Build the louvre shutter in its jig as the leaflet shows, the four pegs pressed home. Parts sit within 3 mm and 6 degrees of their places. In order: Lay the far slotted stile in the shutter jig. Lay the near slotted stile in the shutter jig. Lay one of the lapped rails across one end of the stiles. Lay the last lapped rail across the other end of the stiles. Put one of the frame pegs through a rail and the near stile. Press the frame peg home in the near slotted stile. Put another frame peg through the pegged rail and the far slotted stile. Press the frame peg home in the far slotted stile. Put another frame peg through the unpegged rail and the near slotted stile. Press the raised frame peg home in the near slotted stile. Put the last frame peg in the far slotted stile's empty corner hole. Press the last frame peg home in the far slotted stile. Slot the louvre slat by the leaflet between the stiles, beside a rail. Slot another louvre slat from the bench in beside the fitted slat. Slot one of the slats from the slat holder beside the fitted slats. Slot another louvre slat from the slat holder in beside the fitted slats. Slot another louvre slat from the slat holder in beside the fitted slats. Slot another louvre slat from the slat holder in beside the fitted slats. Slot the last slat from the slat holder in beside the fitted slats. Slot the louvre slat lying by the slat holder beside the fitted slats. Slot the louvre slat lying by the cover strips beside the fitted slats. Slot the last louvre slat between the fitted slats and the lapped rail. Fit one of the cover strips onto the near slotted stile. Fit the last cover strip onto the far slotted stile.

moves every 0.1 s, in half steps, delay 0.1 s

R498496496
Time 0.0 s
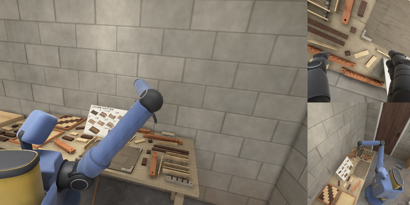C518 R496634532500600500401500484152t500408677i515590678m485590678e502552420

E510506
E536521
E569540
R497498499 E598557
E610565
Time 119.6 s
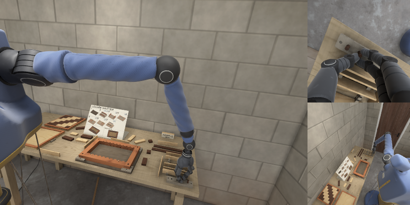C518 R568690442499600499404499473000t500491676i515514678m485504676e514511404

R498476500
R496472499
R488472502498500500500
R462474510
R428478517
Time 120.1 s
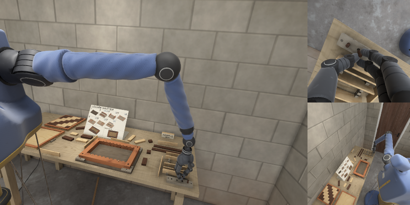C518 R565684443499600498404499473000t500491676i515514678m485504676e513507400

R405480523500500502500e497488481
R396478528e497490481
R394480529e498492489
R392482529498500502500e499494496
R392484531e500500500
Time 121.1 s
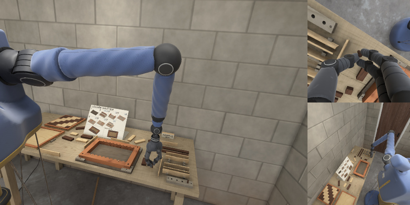C518 R510676458499600497404498473000t500491676i515513678m485504676e512502394

R392490531e506522527
R390492531
R394492531
R394492531500500502500
R392494529
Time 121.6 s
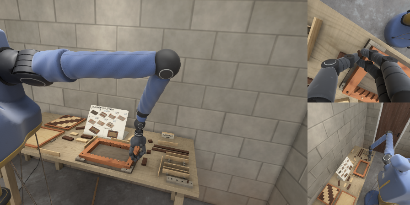C518 R482674466499600496404498474000t500491676i515513678m485504676e513507402

R390494531e506538550
R390494529498500502500e505542556
R392496529e501546565
R390498527
R390496527
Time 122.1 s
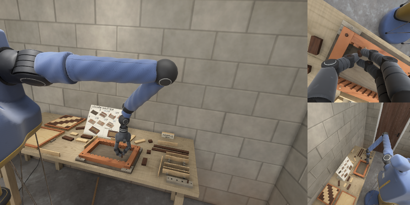C518 R453674474498600496404497474000t500491676i515513678m485504676e514518418

R388496526
R389500522
R391500523
R389498520498500502500
R388500518e471556601
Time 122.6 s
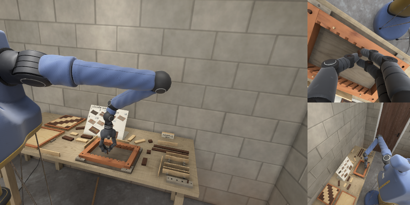C518 R424674481497600495404496474000t500491676i515513678m485504676e510534442

R390500518e462552607
R388502518e456554610
R387504512e448562607
R387504508
R392504505498500500500
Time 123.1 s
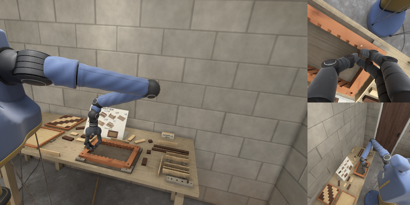C518 R395675485497600495404496474000t500491676i515513678m485504676e496550473

R411504502
R433502501i500487495m500497499
R464500500
hold
hold
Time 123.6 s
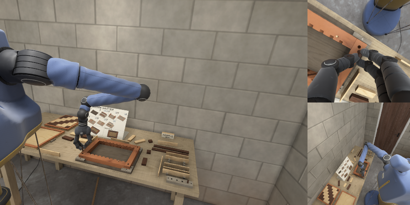C518 R381676486497600494404496474000t500491676i515513678m485504676e485559487

R499498496
R496498497
hold
hold
hold
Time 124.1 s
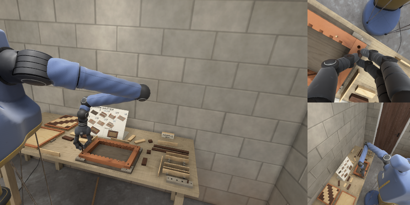C518 R380676486497600494404495474000t500491676i515513678m485504676e485559487

hold
hold
R499498496
hold
hold
R498496498
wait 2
R499500496
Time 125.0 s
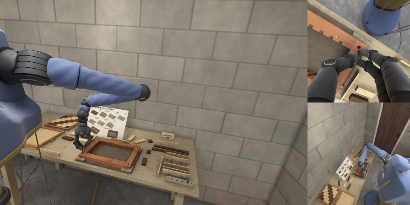C518 R381676486497600494404495474000t500491676i515513678m485504676e486559487

R501502492502500502500
R502502490501500504500
R504502488501500504500
R502504488501500504500
R502504488499500504500t500508497i500486494
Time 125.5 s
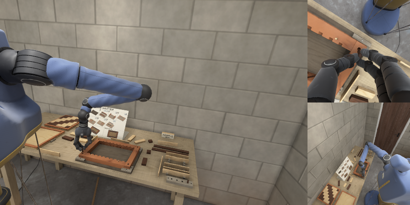C518 R382677484494600494404493474000t500491676i515513678m485504676e489558483

R501504492499500504500
R499506496
R498508498
R496508499
R496508499
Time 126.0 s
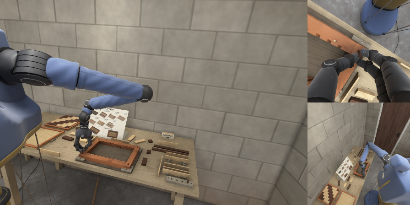C518 R382680483492600494404491474000t500490676i515513678m485504676e490559481

R498508498
R498508498
R499508496
hold
R498500498
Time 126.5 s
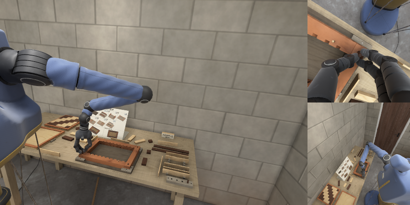C518 R382682483492600494404491474000t500490676i515513678m485504676e489560481

hold
hold
hold
Rt500504498i500493497m500499499
Rt500501500i500499500m500499500
Rt500498500i500501500m500502500
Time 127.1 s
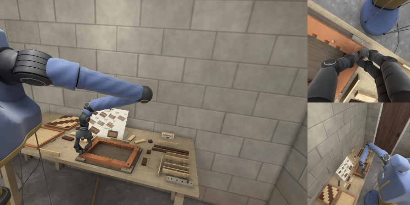C518 R382682483492600494404491474000t500490676i515514678m485504676e490560480

Rt500497500i500503500m500503500
Rt500496500i500503500m500505500
Rt500493500i500506500m500508501
Ri500504500m500509502
Ri500500499m500508502
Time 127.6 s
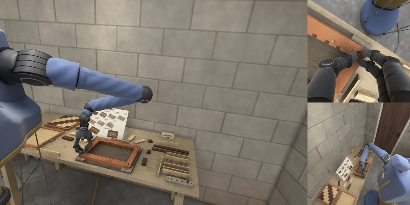C518 R382682483492600494404491474011t500483677i515519678m485512677e490560480

Ri500498500
hold
Ri500499500
Rm500501500
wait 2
R498480498e507484497
R495466495e504480501
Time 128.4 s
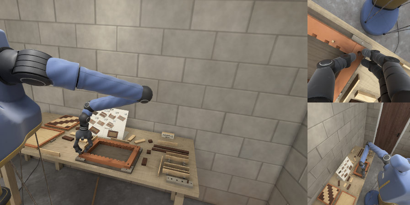C518 R382681483492600494404491474014t500481677i515517678m485517678e490559481

R484468487503500494500
R473482479506500489500
R471494481508500489500
R478502486506500491500
R489504492
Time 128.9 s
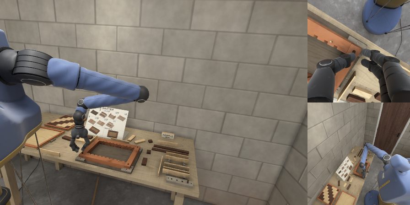C518 R377677480498600499404498474014t500481677i515517678m485517678e482563490

hold
R499498496
hold
hold
hold
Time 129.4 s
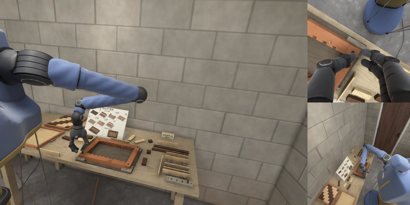C518 R377678480499600499404499474014t500481677i515517678m485517678e480564492

hold
R496498497
hold
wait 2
R496500497
R496504497
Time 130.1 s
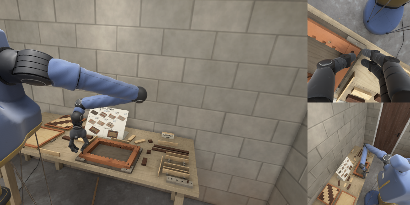C518 R376678480499600499404499474014t500481677i515517678m485517678e480564492

R498508498
R498508498
R498510498
R498510498
R498512498
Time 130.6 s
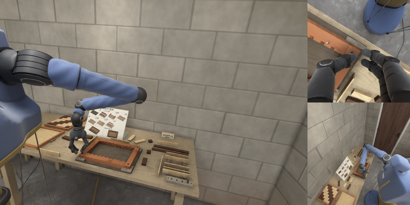C518 R376681480500600499404499474012t500483676i515517678m485517678e480566492

R498512498t500498501
R498514498t500497502
R498518498t500496502
R498516498t500495502
Rt500494503
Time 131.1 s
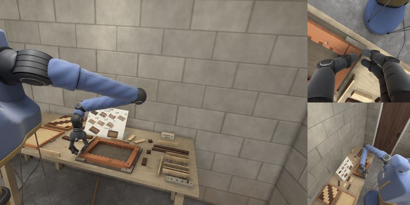C518 R377683480500600499404500474011t500484675i515517678m485517678e479567491

hold
Rt500493504
Rt500492504
hold
R499500496t500489504i500502500m500502500
R501482496t500488504
R526474502498496502500t500488503i500502500
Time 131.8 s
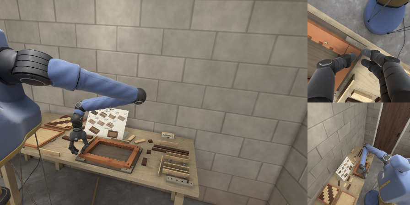C518 R377681480500600499404500474020t500476678i515518678m485518678e480566491

R563476508498488502500t500499500
R593484511500484502500t500505498e590422397
R608488509502482502500t500507498
R608490508502480500500
R609490500500480500500
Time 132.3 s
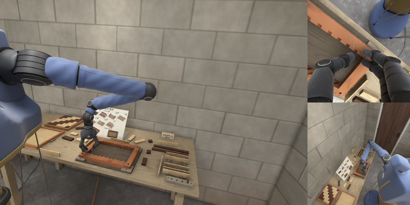C518 R400678483499600498408499460019t500478677i515519678m485519678e499549468

R606492497500482500500
R607492491500482500500
R608494485500480500500
R610494484502480500500
R606494481502480500500
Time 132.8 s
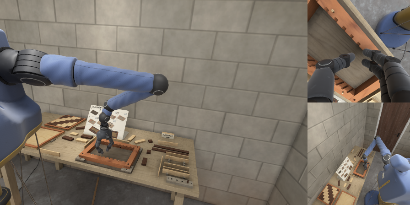C518 R429676481499600498417498444018t500479677i515519678m485519678e511531440

R607494477502480500500
R605496475500482500500e513442407
R606496473500482500500e508448412
R606496473500480500500e505450422
R606496469500480498500e501452429
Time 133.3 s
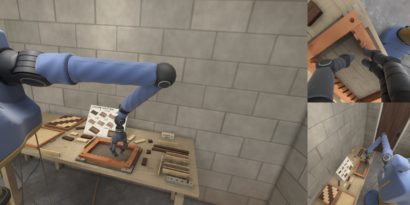C518 R458676475499600498428498430018t500479677i515519678m485519678e514517417

R604498469502482498500e498458437
R603498466502482500500e495464442
R605496467500480500500
R603498464500480498500
R603500464502482498500
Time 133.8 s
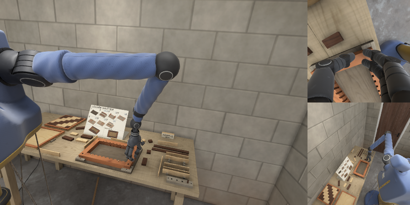C518 R486676466499600498442498419018t500479677i515519678m485519678e513506402

R603500464502482500500e495478469
R605500465500480500500e497484471
R603500464500480498500
R603500462500482498500
R602500462500482500500
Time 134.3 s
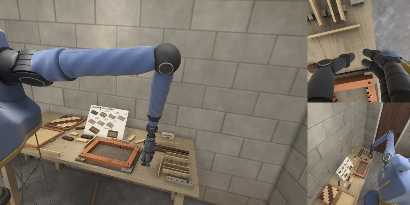C518 R514677457499600499457498410018t500479677i515519678m485519678e511500396

R602502462500480500500e500498500
R601504464502480498500e501504504
R601504464502482498500e502506511
R603504464500482498500e503510517
R603504466500480498500
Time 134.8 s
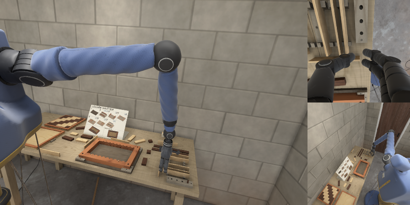C518 R542679448499600499474499404018t500479677i515519678m485519678e511499396

R603506468500480498500
R604506469500480498500
R602506470500482498500e508536538
R589508474500484498500e508542538
R568510481500488498500e506538537
